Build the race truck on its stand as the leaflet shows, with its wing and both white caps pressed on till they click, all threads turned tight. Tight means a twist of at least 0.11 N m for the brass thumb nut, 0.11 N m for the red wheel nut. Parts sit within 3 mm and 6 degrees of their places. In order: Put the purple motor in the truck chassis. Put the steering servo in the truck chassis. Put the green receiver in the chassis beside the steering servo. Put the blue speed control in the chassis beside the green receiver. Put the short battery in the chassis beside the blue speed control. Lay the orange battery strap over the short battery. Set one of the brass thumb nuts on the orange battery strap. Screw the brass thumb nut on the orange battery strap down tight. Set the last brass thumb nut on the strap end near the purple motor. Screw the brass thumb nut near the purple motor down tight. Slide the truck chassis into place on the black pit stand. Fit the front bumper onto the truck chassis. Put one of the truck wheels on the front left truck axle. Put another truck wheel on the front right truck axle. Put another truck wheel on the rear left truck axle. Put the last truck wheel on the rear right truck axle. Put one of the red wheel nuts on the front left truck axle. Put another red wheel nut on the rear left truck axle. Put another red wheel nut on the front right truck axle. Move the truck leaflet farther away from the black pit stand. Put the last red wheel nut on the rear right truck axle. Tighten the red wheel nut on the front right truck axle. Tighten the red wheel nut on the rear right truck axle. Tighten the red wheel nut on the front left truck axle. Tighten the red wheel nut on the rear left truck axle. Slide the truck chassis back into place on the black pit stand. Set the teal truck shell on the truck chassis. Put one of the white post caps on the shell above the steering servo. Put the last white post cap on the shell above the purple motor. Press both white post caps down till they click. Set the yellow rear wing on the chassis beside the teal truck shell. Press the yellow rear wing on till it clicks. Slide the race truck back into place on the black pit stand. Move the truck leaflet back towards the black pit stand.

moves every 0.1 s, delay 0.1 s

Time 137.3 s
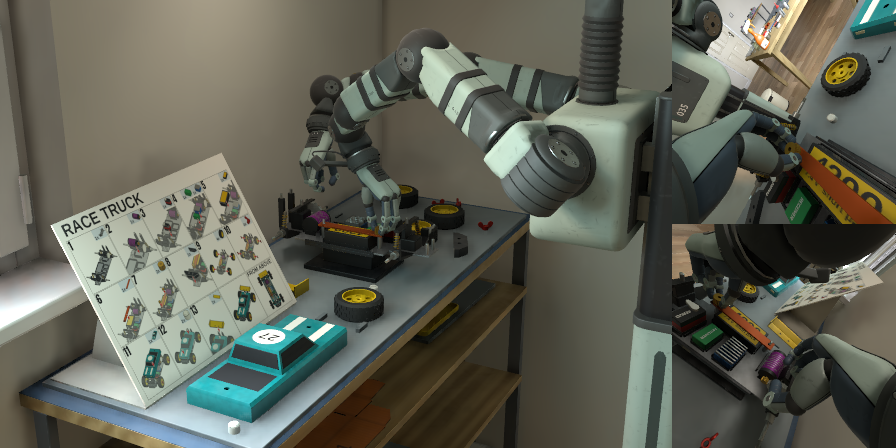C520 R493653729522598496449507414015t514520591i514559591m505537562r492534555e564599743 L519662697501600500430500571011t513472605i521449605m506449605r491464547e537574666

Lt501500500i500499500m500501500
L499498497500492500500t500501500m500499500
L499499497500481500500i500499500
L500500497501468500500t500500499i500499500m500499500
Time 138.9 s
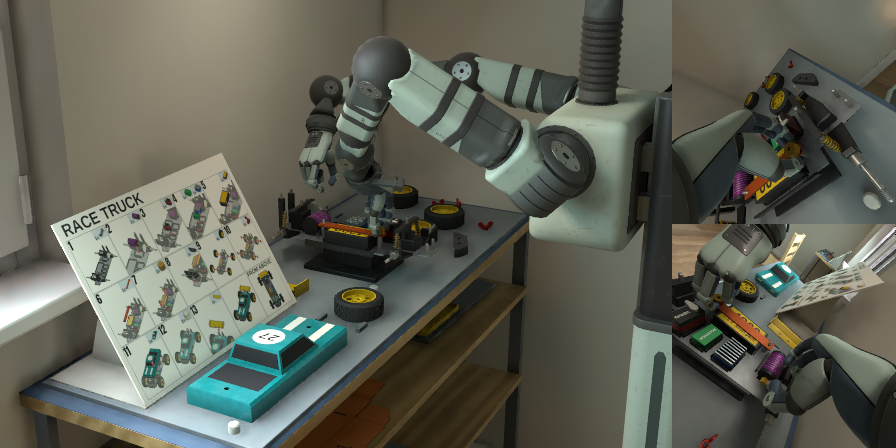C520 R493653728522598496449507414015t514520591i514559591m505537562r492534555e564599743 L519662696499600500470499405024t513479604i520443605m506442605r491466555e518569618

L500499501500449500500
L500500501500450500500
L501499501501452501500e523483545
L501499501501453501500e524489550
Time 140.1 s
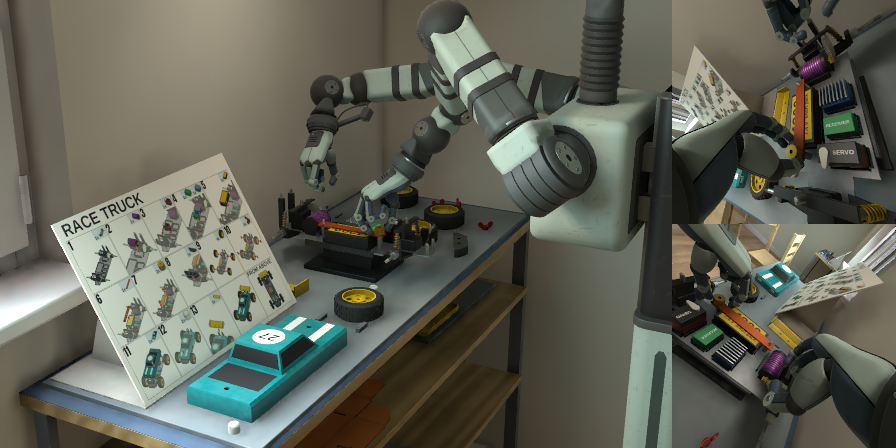C520 R493653728522598496449507414015t514520591i514559591m505537562r492534555e564599743 L518661697500600498597500524024t513479604i520443605m506442605r491466555e545563662

L501499498500484500500
L501500499500495500500
hold
hold
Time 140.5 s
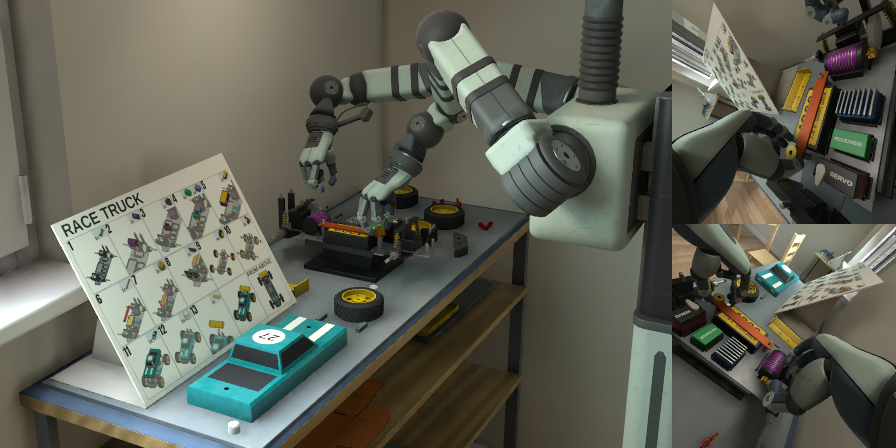C520 R493653728522598496449507414015t514520591i514559591m505537562r492534555e564599743 L518661697501600498587500550024t513479604i520443605m506442605r491466555e545567666

Lt500498500i500502500m500502500
Lt500495500i500504500m500504500
Li500504500m500505500
Lt500501500i500505500m500505500
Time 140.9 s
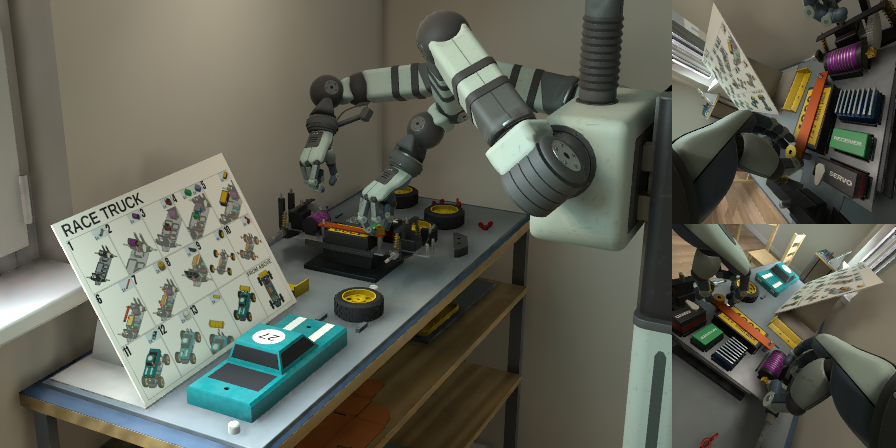C520 R493653728522598496449507414015t514520591i514559591m505537562r492534555e564599743 L518661697501600498587500550018t512477605i520446605m506446605r491466555e545567666

Li500505500m500505500
Li500505500m500505500
Li500505500m500505500
Li500505500m499500500
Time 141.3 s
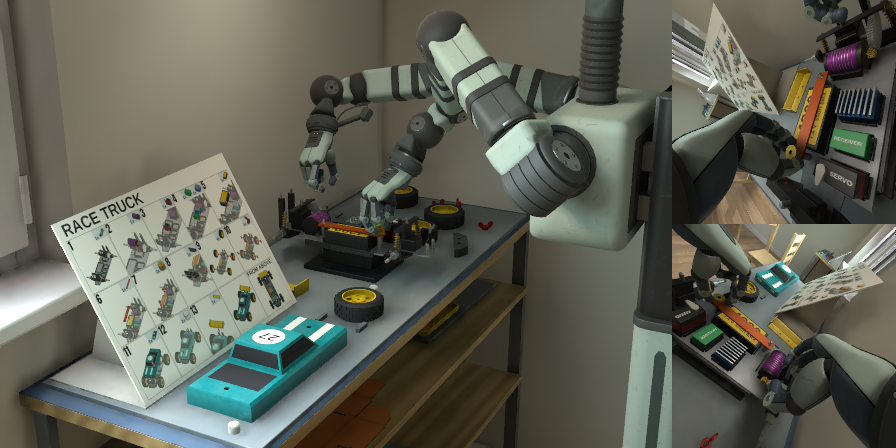C520 R493653728522598496449507414015t514520591i514559591m505537562r492534555e564599743 L518661697501600498587500550015t512478604i520451605m506450605r491466555e545567666

hold
Lt501493499i499502499m499503499
Lt501490498i499504498m500506498r500500498
Lt501492498i499503498m500505498
L501499499500503500500t500492498i499504498r500500498
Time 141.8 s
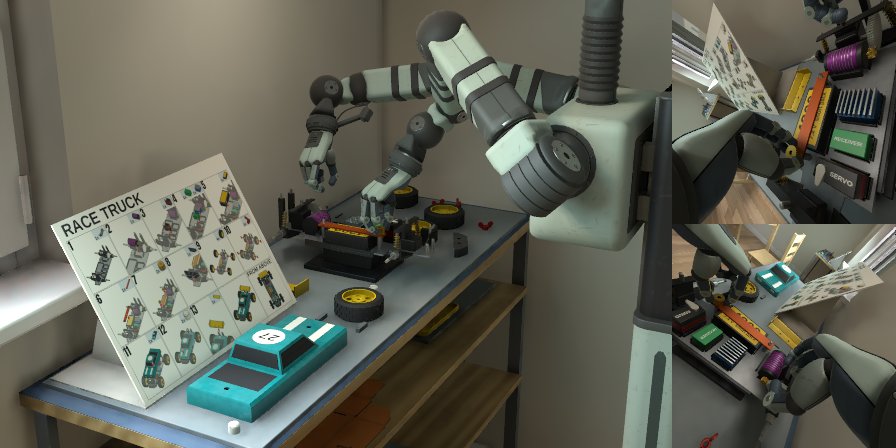C520 R493653728522598496449507414015t514520591i514559591m505537562r492534555e564599743 L518661697501600498587500550012t513477604i520453605m505452605r491466554e545567666

L501499499500514500500t500491498i499505498m500505498r500500498
L501499499500527500500t500490498i499506498r500500498
L501499499501540500500r500500498
L501499499500547500500t500490497r500500498e484486470
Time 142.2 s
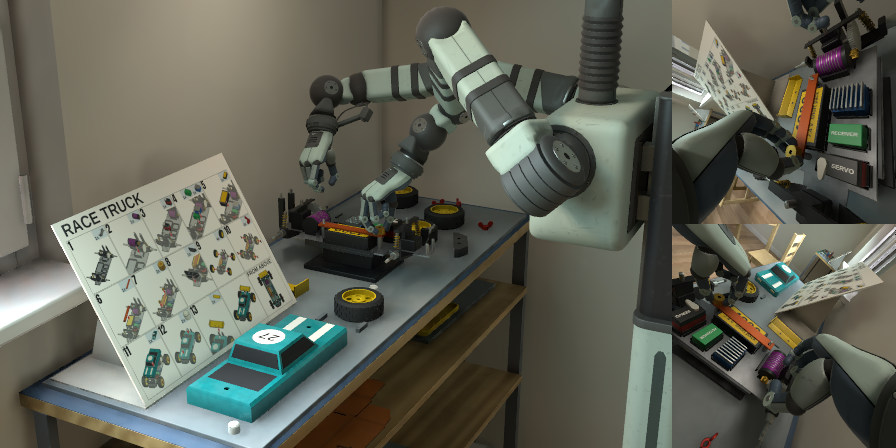C520 R493653729522598496449507414015t514520591i514559591m505537562r492534555e564599743 L518661697500600498597500526011t513476604i520453605m505452605r491466552e543563661

L501499499500551500500r500500498
L501500499500550500500t500489497m500506497r500499498
L501499498500549500500t500488496i498507497m499507496r500499498
L501499498500549500500t500486496i498508497m499508496r500499498
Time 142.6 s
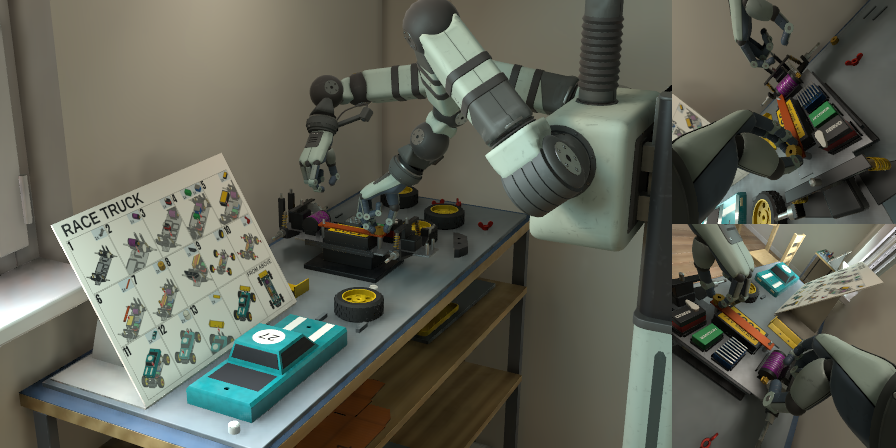C520 R493653728522598496449507414015t514520591i514559591m505537562r492534555e564599743 L518661697499600498593500464011t513476604i520453605m505452605r491466549e537559649

L501500497500548499500e474505447
L501500497500548499500t500487496r500499499e480507452
L501499498500549500500
L500499498500551500500
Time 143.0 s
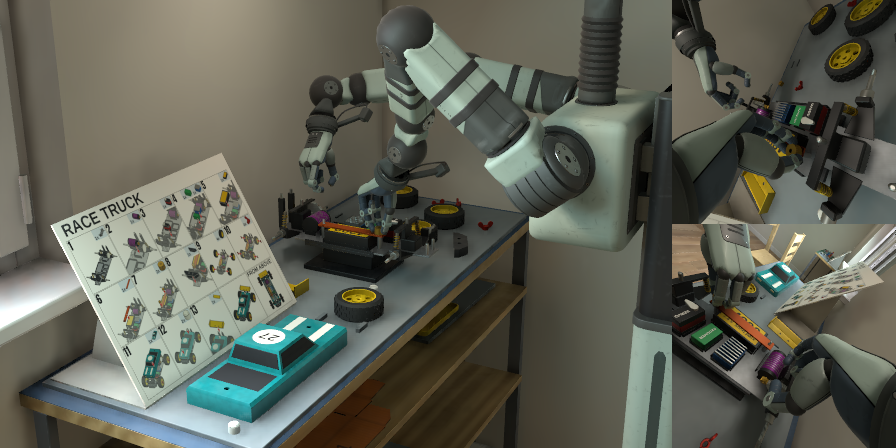C520 R493653728522598496449507414015t514520591i514559591m505537562r492534555e564599743 L519661697499600499541499409010t514474604i521452606m505451605r491464547e524562624

L500499498500552500500
L500499497500552500500
L500500497499552500500
L500500498499551500500
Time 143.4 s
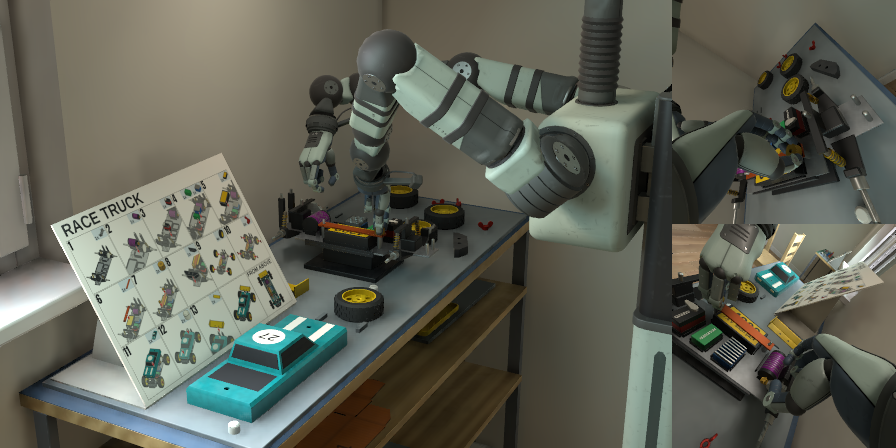C520 R493653728522598496449507414015t514520591i514559591m505537562r492534555e564599743 L519661697498600500469500405010t514474604i521452606m505451605r491464547e519569620

L499500497499550500500t498489496i498510496
L499499497499551500500
L499500497499551500500
L498500498499551500500
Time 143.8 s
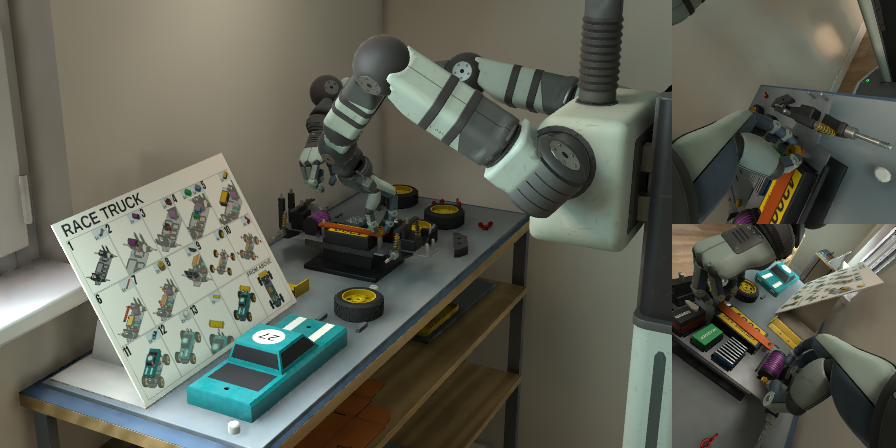C520 R493653728522598496449507414015t514520591i514559591m505537562r492534555e564599743 L519662697499600501414499449010t512474604i521452605m505451605r491464547e519571634

L498499498499551500500
L498499498499551500500
L498499498499551501500
L498499499499549501500t501488497i497508497m500510496
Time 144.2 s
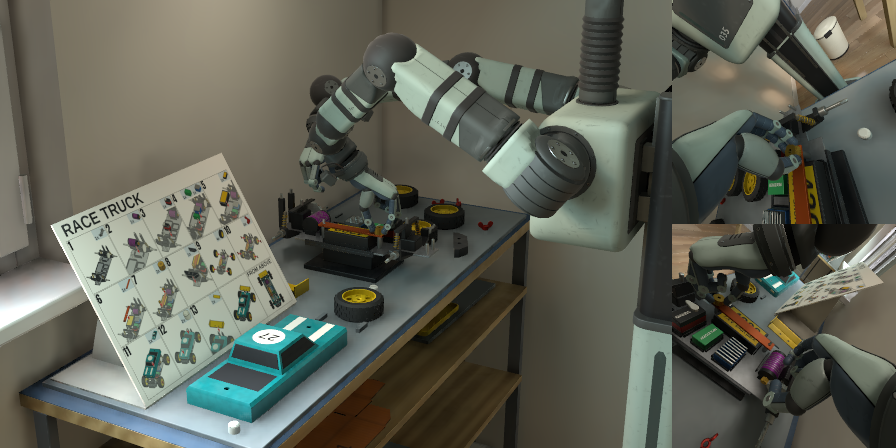C520 R493653728522598496449507414015t514520591i514559591m505537562r492534555e564599743 L519662697500600502401500510010t512474604i521453605m505451605r491464547e523573648

L498499499499543501500
L498499499499533501500
L498499499499520501500
hold
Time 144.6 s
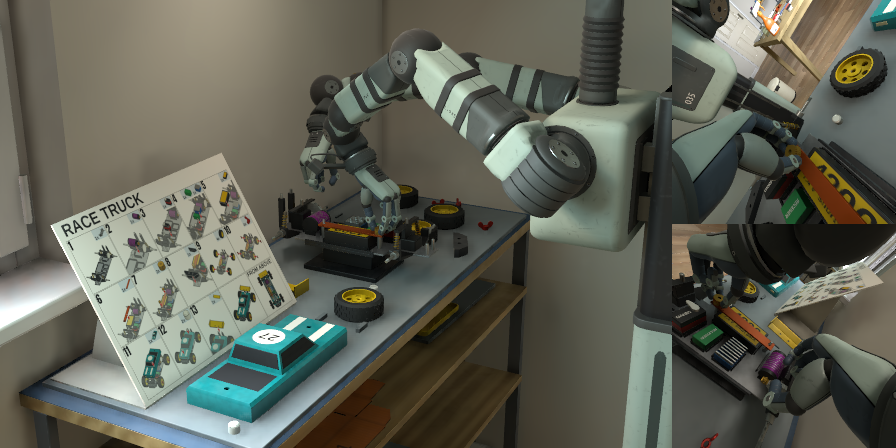C520 R493653728522598496449507414015t514520591i514559591m505537562r492534555e564599743 L519662696502600502427500568010t511475604i520453605m505451605r491464547e536574665

hold
Lt501491498i499506498m500507497
L499499499499498501500t500497499i500502499m500503499
L499499500499488501500t500501500i500499500m500499500
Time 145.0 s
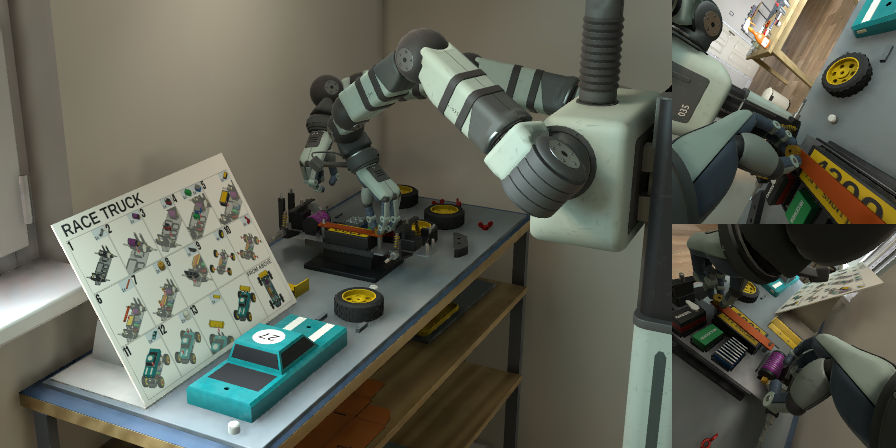C520 R493653728522598496449507414015t514520591i514559591m505537562r492534555e564599743 L519662696502600501429500570011t511475604i520452605m505451606r491464547e536574665

L499499500499475501500
L499499499500462500500t500501500i499499500
L500499499500453500500m500500499
L501500499500449500500t500503500i499498500m500499499
